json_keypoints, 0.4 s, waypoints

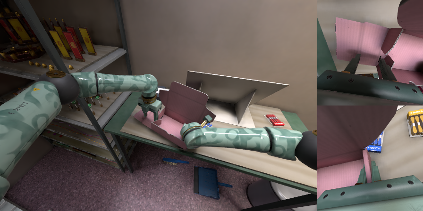R 523 -101 34, 60 -19 -78, -38 -92 -7, 9. L 561 137 68, -2 0 -100, -39 -92 1, 56. Base. Head 11 43. Camera 160 16 547, 71 14 -69, 19 -98 0
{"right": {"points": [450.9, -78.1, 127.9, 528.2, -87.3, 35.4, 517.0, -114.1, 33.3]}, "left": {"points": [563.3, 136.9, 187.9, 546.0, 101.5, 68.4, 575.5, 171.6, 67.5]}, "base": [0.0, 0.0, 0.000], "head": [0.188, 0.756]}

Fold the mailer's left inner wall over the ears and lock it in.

{"right": {"points": [450.9, -77.6, 125.0, 527.4, -92.0, 33.2, 519.5, -110.3, 31.7]}, "left": {"points": [613.5, 245.0, 189.1, 595.1, 200.1, 72.9, 624.5, 269.8, 66.2]}, "base": [-0.1, -0.1, 0.001]}
